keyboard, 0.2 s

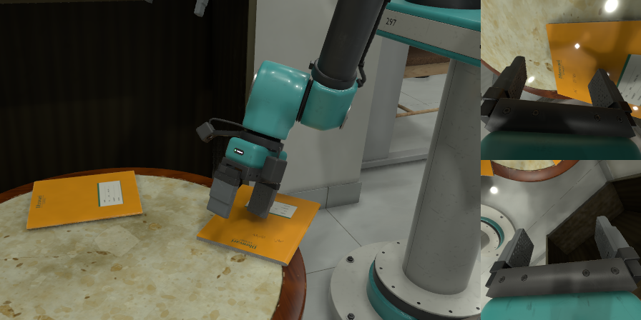R -125 140 947, -24 93 -27, -96 -20 18, 94. L 11 398 621, -28 90 -34, 60 44 67, 94. Camera 973, 1 45 89, 100 -3 0

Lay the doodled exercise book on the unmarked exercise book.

L> d20 r10 w25 k6 q3 j4
